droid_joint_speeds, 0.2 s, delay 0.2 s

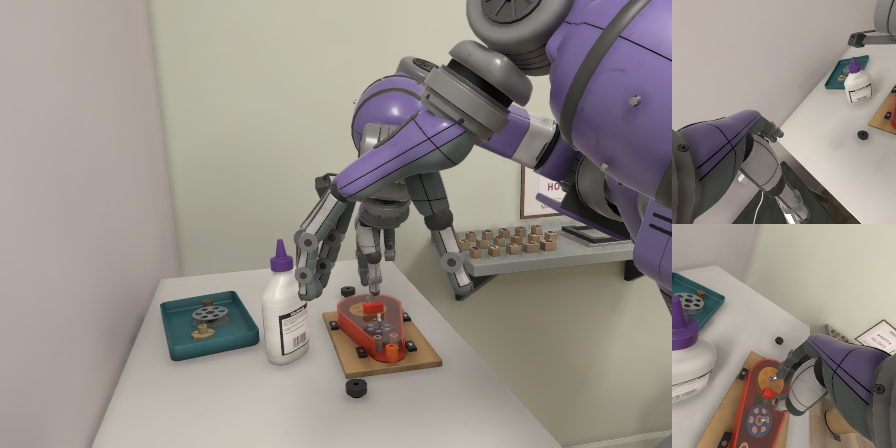R joints 149 10 -108 99 -73 111 -13, 454 -53 988, 0 0 -100, 6 -100 0, 23, tips 15 28 124, 24 66 126, 7 66 125, -10 40 66. L joints -43 105 112 118 91 -89 32, 458 285 1108, 0 0 -100, -98 20 0, 96, tips 15 12 123, 21 -106 124, 4 -106 125, -13 -107 122. Torso joints 349. Base. Camera 491 721 1261, 1 -97 -23, -100 0 -5

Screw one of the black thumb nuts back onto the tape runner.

[0.00, 0.00, 0.00, 0.00, 0.00, 0.00, 0.00, 0.28, 0.005, -0.082, -0.012, -0.022, 0.069, -0.014, 0.003, -0.009, -0.118, 0.000, 0.000, 0.000, 0.00, 0.00, 0.00, 0.00, 0.00, 0.00, 0.00, 0.00, 0.000, 0.000, 0.000, 0.000, 0.000, 0.000, 0.000, 0.000, 0.000, 0.000, 0.000, 0.000, 0.000, 0.000, 0.000, 0.00]
